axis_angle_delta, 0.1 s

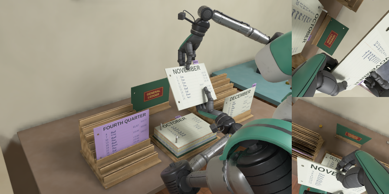R 507 -159 355, -42 40 -81, 83 -19 -52, 0, tips 14 44 123, 24 56 124, 3 58 124, -10 43 56, -22 41 51. L 437 -189 258, 56 -38 74, -80 -2 60, 18, tips 15 -30 125, 21 -62 126, 4 -63 125, -13 -64 122, -27 -66 109. Base. Camera -27 659 738, 60 -64 -48, -72 -69 2

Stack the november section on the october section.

right position: 0.0 0.0 0.0; rotation: 0.18 0.98 -0.01 0.1; thumb: 0.5 2.5 -1.2; index: -0.3 -1.2 -0.5; middle: 0.2 -1.5 -0.9; ring: 0.0 0.0 0.0; little: 0.0 0.0 0.0
left position: 0.8 -0.5 1.1; rotation: -0.06 0.67 0.74 0.2; gripper: 0.9; thumb: 0.0 -0.5 0.0; index: 0.0 0.6 0.0; middle: 0.0 0.5 0.0; ring: 0.0 0.5 0.0; little: 0.0 0.5 0.0
base: 0.0 0.0 0.0
